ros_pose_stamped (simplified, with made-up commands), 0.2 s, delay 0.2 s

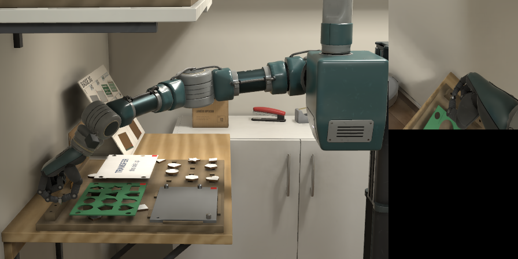R 713 141 59, 0 0 -100, 99 16 0, 2, tips 18 34 106, 18 57 108, 7 45 63, -10 42 57, -22 42 51. Base. Camera 332 1579 571, 4 -97 -23, -100 -4 -1
pose: {position: {x: 0.7133, y: 0.1407, z: 0.0589}, orientation: {x: -0.649, y: -0.761, z: -0.002, w: 0.000}}
gripper: {position: 0.0015}
thumb: {thumb_x: 0.0178, thumb_y: 0.0342, thumb_z: 0.1060}
index: {index_x: 0.0185, index_y: 0.0565, index_z: 0.1080}
middle: {middle_x: 0.0068, middle_y: 0.0449, middle_z: 0.0628}
ring: {ring_x: -0.0101, ring_y: 0.0418, ring_z: 0.0566}
little: {little_x: -0.0216, little_y: 0.0416, little_z: 0.0514}
base: {forward: 0.0000, left: 0.0000, turn_left: 0.000}

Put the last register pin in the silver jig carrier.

pose: {position: {x: 0.6046, y: 0.1422, z: 0.0614}, orientation: {x: -0.676, y: -0.737, z: -0.001, w: 0.000}}
gripper: {position: 0.0000}
thumb: {thumb_x: 0.0185, thumb_y: 0.0394, thumb_z: 0.1033}
index: {index_x: 0.0196, index_y: 0.0496, index_z: 0.1042}
middle: {middle_x: 0.0068, middle_y: 0.0452, middle_z: 0.0626}
ring: {ring_x: -0.0105, ring_y: 0.0422, ring_z: 0.0563}
little: {little_x: -0.0211, little_y: 0.0410, little_z: 0.0514}
base: {forward: 0.0000, left: -0.0001, turn_left: 0.000}
